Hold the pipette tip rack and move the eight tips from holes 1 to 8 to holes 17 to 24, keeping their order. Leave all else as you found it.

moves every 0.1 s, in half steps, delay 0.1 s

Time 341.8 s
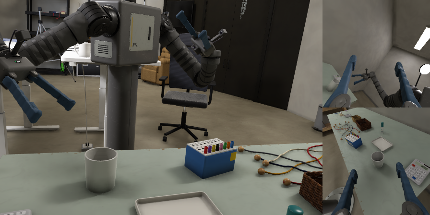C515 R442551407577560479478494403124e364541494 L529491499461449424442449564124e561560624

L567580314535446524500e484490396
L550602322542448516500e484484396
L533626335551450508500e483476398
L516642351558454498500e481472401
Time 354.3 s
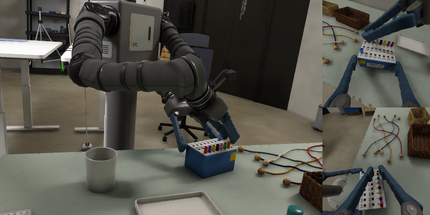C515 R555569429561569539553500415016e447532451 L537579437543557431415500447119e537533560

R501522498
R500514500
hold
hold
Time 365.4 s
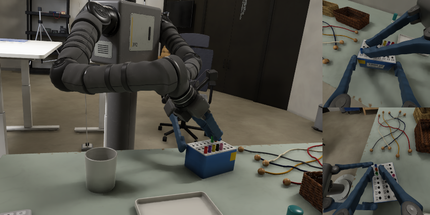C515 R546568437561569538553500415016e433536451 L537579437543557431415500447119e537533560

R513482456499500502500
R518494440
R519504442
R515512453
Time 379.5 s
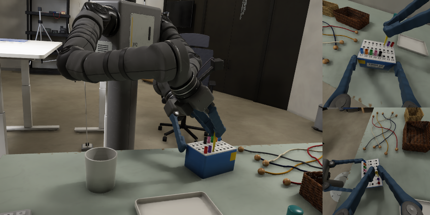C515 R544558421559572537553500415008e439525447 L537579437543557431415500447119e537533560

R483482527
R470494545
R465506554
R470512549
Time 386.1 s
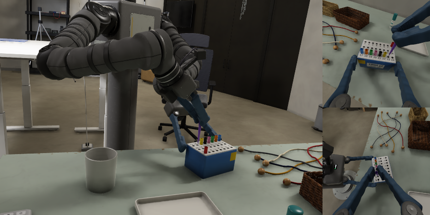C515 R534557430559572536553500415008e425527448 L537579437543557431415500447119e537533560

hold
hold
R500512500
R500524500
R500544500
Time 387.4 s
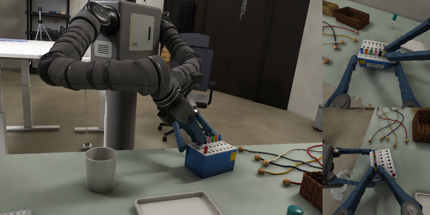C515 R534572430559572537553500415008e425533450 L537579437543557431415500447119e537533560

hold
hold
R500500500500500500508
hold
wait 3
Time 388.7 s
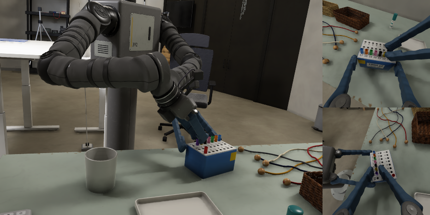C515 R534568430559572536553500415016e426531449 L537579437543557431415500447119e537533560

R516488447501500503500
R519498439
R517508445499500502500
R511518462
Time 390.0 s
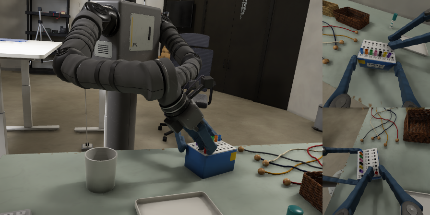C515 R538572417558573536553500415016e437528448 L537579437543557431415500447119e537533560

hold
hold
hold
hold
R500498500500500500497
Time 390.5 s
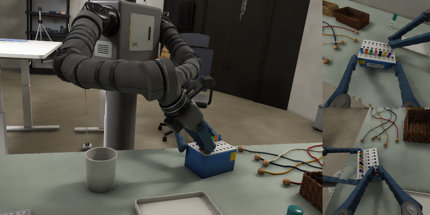C515 R538572417558573536553500415008e437528448 L537579437543557431415500447119e537533560

R500488500
R500472500
R500448500e499486494
R501430498
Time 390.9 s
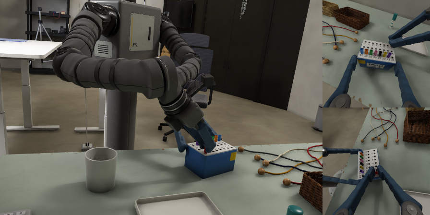C515 R538569417558573536553500415007e436527447 L537579437543557431415500447119e537533560

R500428500
R499438502
R495456509
R489474519
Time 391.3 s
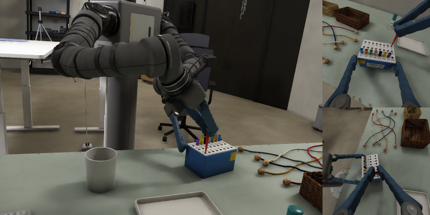C515 R538558417558573536553500415007e436523446 L537579437543557431415500447119e537533560

R475490536
R469500551
R467508550
R474512543
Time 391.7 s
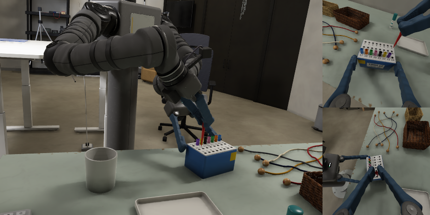C515 R534556424558573536553500415007e427525447 L537579437543557431415500447119e537533560

R484510526
R493506512
hold
hold
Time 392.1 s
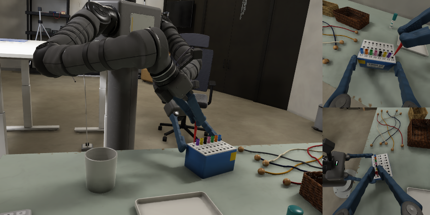C515 R531557428558573536553500415007e423526447 L537579437543557431415500447119e537533560

hold
R500502500
R499506502
R499514502
R500524500
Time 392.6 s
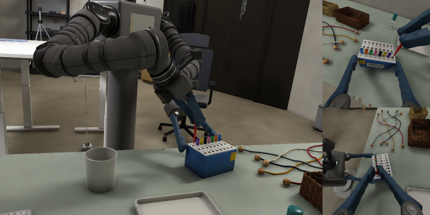C515 R531558428558573536553500415007e423526447 L537579437543557431415500447119e537533560

R500540500
R500552500
R500558500e503528511
R501556498
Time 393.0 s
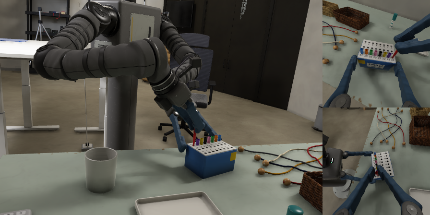C515 R531565428558573537553500415007e423529449 L537579437543557431415500447119e537533560

R501542498
R501528498
hold
hold
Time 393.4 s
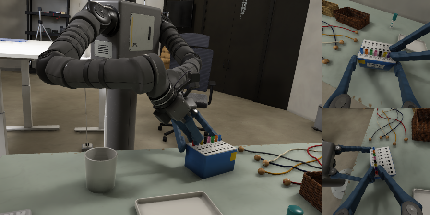C515 R531572428558573537553500415007e424532450 L537579437543557431415500447119e537533560

hold
L500500500
hold
hold
R500500500500500500508
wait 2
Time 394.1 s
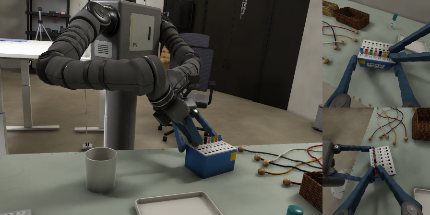C515 R531572428558573537553500415008e424532450 L537579437543557431415500447119e537533560

hold
L500500500500500500510
hold
hold
hold
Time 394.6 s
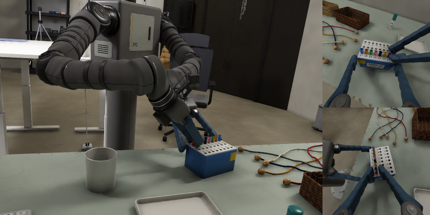C515 R531572428558573537553500415016e424532450 L537579437543557431415500447121e537533560

hold
hold
R500492500 L498496503
R500478500 L494492510
R497454498500500500540 L486480522
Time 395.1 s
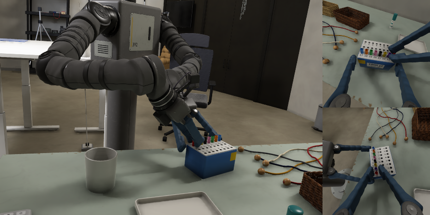C515 R531571428558573537553500415016e424531450 L537579437543557431415500447124e537533561

R490430494500500500540 L478466536
R474410484500500500540 L471446548
R457398474500500500540 L463424557
R443398463500500500533 L462410561
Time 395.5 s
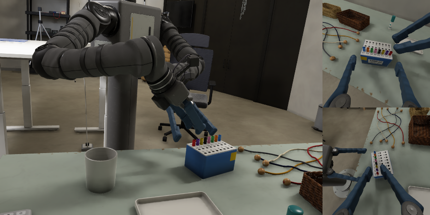C515 R527557426558573536553500415052e421525447 L532571445543557430415500447124e542535564

R436408459 L462406559
R444428466 L471418548
R457452474 L479440534
R476474485 L490464520
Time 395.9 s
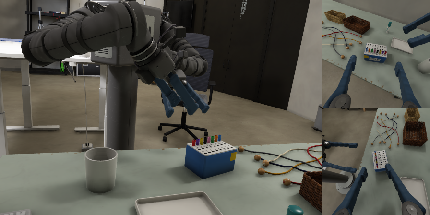C515 R518543420558573536553500415060e416516446 L526556454543557430415500448124e545535567

R488488493 L495484509
hold
hold
hold
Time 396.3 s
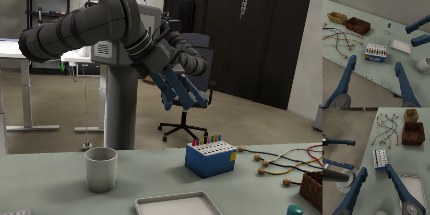C515 R516542419558573536553500415060e415515445 L526554455543557431415500447124e545535566

hold
hold
hold
hold
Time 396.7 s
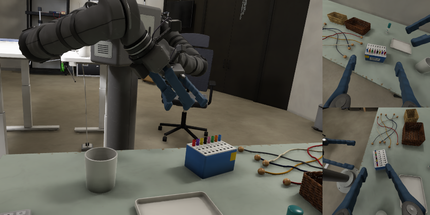C515 R516542419558573536553500415060e415515445 L526554455543557431415500447124e545535566

hold
hold
hold
hold
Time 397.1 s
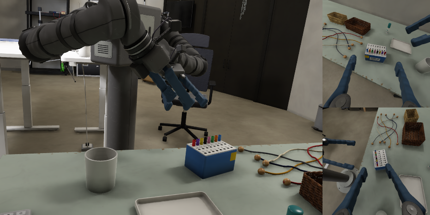C515 R516542419558573536553500415060e415515445 L526554455543557431415500447124e545535566

done
